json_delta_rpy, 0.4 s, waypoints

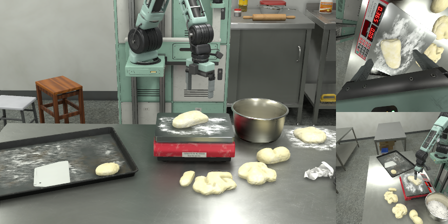R 569 114 1042, -1 0 -100, 74 67 0, 110. Camera 2272 35 1661, -92 -2 -38, -3 100 0

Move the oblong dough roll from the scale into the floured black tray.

{"arm": {"position": {"x": 21.5, "y": -38.9, "z": -32.4}, "rotation": {"roll": 0.0, "pitch": -0.4, "yaw": -6.8}}}
